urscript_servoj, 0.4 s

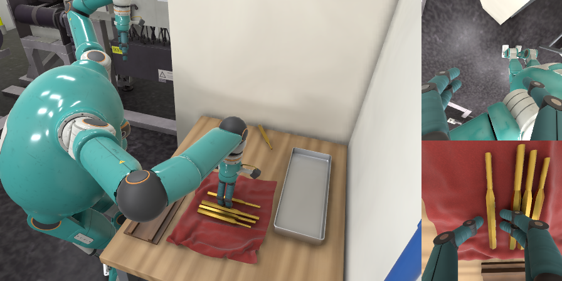R joints 95 99 -65 118 -79 86 -12, 431 -351 899, -1 -1 -100, -57 -82 1, 27, tips 0 -23 146, 12 22 147, -12 21 147. L joints 103 128 -28 134 -30 112 -39, 197 328 1101, -10 -1 -99, -1 -100 1, 106, tips 0 62 145, 12 -61 146, -12 -61 146. Torso joints 386. Base. Camera 209 -950 1583, 21 77 -60, 97 -26 1
servoj([1.6626, 1.7330, -1.1367, 2.0669, -1.3727, 1.4955, -0.2138]) # right
rq_move(200) # right
set_thumb([0.000, -0.023, 0.146]) # right
set_index([0.012, 0.022, 0.147]) # right
set_middle([-0.012, 0.021, 0.147]) # right
servoj([1.8058, 2.2369, -0.4928, 2.3352, -0.5283, 1.9612, -0.6774]) # left
rq_move(40) # left
set_thumb([0.000, 0.062, 0.145]) # left
set_index([0.012, -0.061, 0.146]) # left
set_middle([-0.012, -0.061, 0.146]) # left
set_torso([0.386])
set_base([0.000, 0.000, 0.0000])

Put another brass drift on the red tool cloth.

servoj([1.6698, 1.7354, -1.1301, 2.0647, -1.3640, 1.5065, -0.2155]) # right
rq_move(216) # right
set_thumb([0.000, -0.016, 0.143]) # right
set_index([0.012, 0.017, 0.146]) # right
set_middle([-0.012, 0.017, 0.146]) # right
rq_move(39) # left
set_thumb([0.000, 0.063, 0.145]) # left
set_index([0.012, -0.061, 0.147]) # left
set_base([0.000, 0.000, -0.0001])
